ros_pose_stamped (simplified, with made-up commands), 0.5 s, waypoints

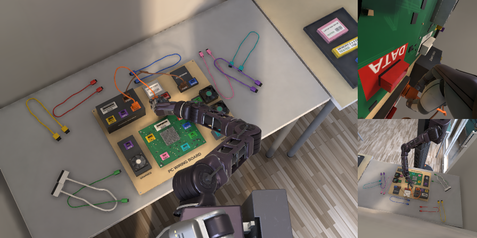R 168 -611 46, 42 -84 -35, 89 46 -5, 11, tips 14 22 105, 13 53 105, 6 38 53, -9 36 47, -19 35 42. Base. Camera 165 140 1583, -5 -40 -92, -100 5 3
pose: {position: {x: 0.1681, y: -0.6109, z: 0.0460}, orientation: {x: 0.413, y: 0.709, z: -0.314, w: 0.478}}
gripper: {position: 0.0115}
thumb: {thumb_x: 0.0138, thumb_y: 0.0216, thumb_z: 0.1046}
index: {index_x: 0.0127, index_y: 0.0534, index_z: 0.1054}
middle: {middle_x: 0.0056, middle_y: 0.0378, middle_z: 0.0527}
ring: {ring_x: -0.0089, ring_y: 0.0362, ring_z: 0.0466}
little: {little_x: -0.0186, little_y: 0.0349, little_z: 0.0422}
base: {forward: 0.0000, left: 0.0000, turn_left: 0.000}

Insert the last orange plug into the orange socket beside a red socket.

pose: {position: {x: 0.1676, y: -0.6128, z: 0.0391}, orientation: {x: 0.415, y: 0.707, z: -0.312, w: 0.481}}
gripper: {position: 0.0000}
thumb: {thumb_x: 0.0154, thumb_y: 0.0356, thumb_z: 0.1005}
index: {index_x: 0.0157, index_y: 0.0382, index_z: 0.1003}
middle: {middle_x: 0.0055, middle_y: 0.0379, middle_z: 0.0527}
ring: {ring_x: -0.0091, ring_y: 0.0364, ring_z: 0.0465}
little: {little_x: -0.0183, little_y: 0.0349, little_z: 0.0421}
base: {forward: 0.0001, left: 0.0000, turn_left: 0.000}
